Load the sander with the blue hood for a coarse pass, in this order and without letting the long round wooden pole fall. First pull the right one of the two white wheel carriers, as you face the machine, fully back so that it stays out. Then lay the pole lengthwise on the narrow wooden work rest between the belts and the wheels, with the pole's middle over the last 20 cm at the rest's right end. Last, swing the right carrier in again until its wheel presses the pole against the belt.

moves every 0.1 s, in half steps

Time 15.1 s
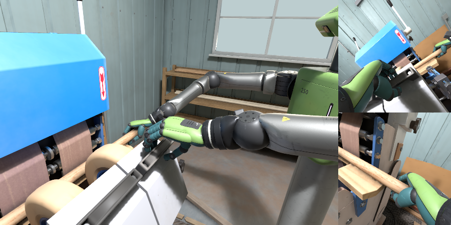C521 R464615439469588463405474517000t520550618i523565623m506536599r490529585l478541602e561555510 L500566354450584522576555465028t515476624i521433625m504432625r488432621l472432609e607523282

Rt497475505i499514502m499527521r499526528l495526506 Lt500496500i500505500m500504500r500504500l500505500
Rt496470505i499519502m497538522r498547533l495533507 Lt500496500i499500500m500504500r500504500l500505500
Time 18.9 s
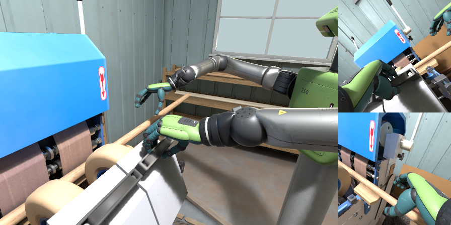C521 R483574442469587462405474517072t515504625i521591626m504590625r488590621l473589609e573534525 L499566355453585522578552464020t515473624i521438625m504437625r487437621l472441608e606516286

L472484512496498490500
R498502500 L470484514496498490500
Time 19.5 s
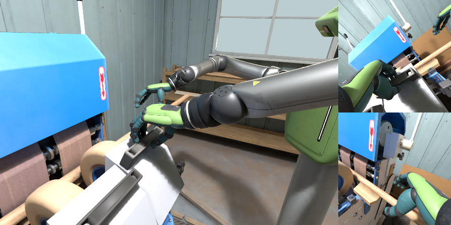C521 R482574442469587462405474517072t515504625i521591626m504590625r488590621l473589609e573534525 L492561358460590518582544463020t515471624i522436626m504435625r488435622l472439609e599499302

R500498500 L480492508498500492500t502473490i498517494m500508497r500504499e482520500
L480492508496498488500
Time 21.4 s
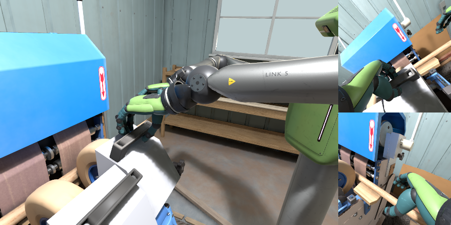C521 R483574442469587462405474517072t515504625i521591626m504590625r488590621l473589609e573534525 L485559361469594514586534461036t515480624i521429626m505428625r488428622l472430609e592509302

Lt500502500r499496500
Lm499499500
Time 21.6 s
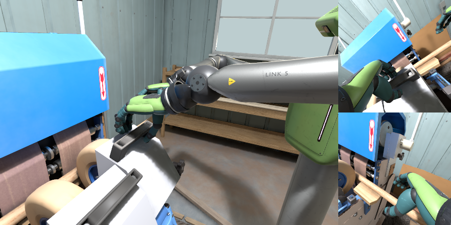C521 R483574442469587462405474517072t515504625i521591626m504590625r488590621l473589609e573534525 L485559361469594514586534461042t515482624i521426626m505426625r488425622l472424609e592509302

hold
L502494500
L506478498
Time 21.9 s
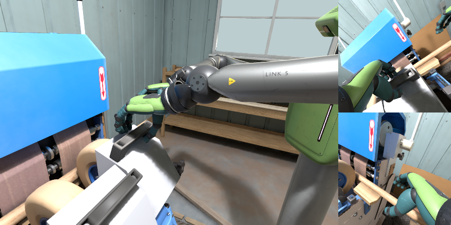C521 R483574442469587462405474517072t515504625i521591626m504590625r488590621l473589609e573534525 L485558361469594514586534461041t515482624i521425626m504425625r487424622l472423609e592508301

L512458494
L522436488
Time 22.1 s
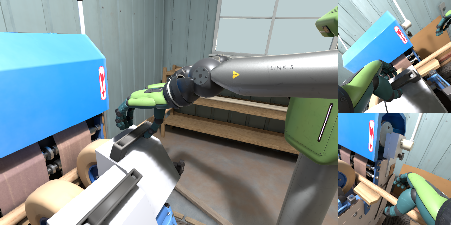C521 R483574442469587462405474517072t515504625i521591626m504590625r488590621l473589609e573534525 L486554361469594514586534461041t515482624i521425626m504425625r487424622l472423609e594507301

L532420482
L540416476
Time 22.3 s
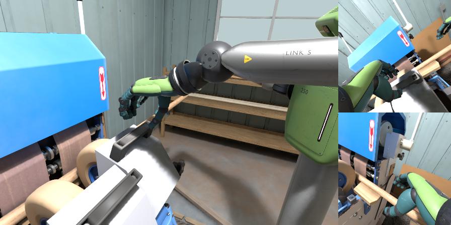C521 R483574442469587461405474517072t515504625i521591626m504590625r488590621l473589609e573534525 L489545359469594514586534461041t515482624i521425626m504425625r487424622l472423609e598505299

L546424472
L544436472
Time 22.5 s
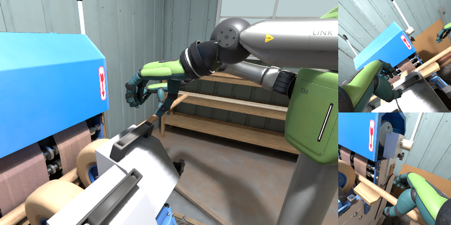C521 R483574442469587461405474517072t515504625i521591626m504590625r488590621l473589609e573534525 L494537356469594514586534462041t515482624i521425626m504425625r487424622l472423609e603503296

L538446476
L530458480
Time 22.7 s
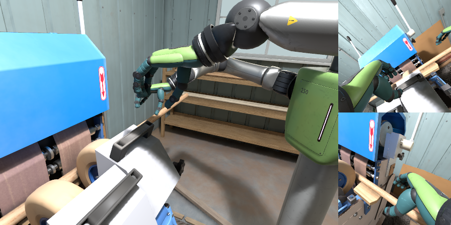C521 R483574442469587461405474517072t515504625i521591626m504590625r488590621l473589609e573534525 L499531353469594514586534461041t515482624i521425626m504425625r487424622l472423609e607501293

L520470486
L510486494
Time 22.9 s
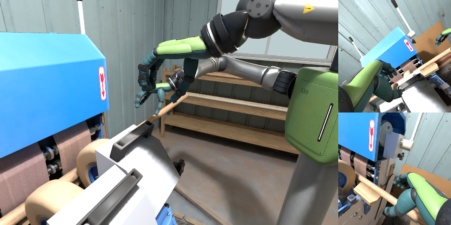C521 R483574442469587461405474517072t515504625i521591626m504590625r488590621l473589609e573534525 L501527351469594514586534461041t515482624i521425626m504425625r487424622l472423609e609501292

hold
L500500500
hold
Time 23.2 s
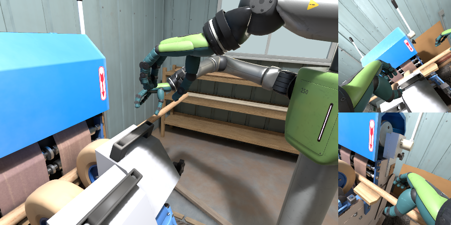C521 R483574442469587462405474517072t515504625i521591626m504590625r488590621l473589609e573534525 L502527351469594514586534461041t515482624i521425626m504425625r487424622l472423609e610501292

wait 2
L498502500
hold
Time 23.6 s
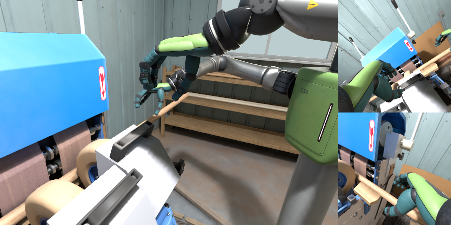C521 R483574442469587462405474517072t515504625i521591626m504590625r488590621l473589609e573534525 L501527351469594514586534461041t515482624i521425626m504425625r487424622l472423609e610501292

hold
hold
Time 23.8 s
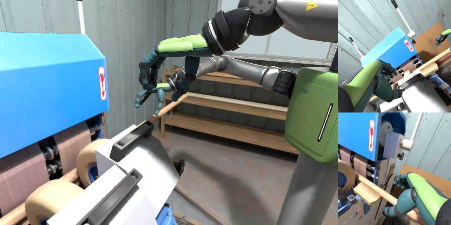C521 R483574442469587462405474517072t515504625i521591626m504590625r488590621l473589609e573534525 L501527351469594514586534461041t515482624i521425626m504425625r487424622l472423609e609501292

hold
hold
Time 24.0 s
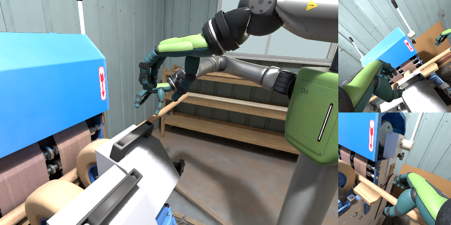C521 R483574442469587462405474517072t515504625i521591626m504590625r488590621l473589609e573534525 L501527351469594514586534461041t515482624i521425626m504425625r487424622l472423609e609501292

hold
hold
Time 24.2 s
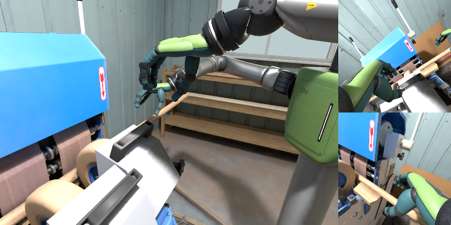C521 R483574442469587462405474517072t515504625i521591626m504590625r488590621l473589609e573534525 L501527351469594514586534461041t515482624i521425626m504425625r487424622l472423609e609501292

hold
hold
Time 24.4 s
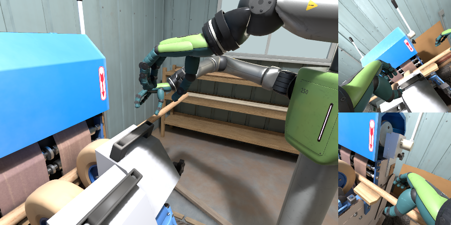C521 R483574442469587462405474517072t515504625i521591626m504590625r488590621l473589609e573534525 L501527351469594514586534461041t515482624i521425626m504425625r487424622l472423609e609501292

done
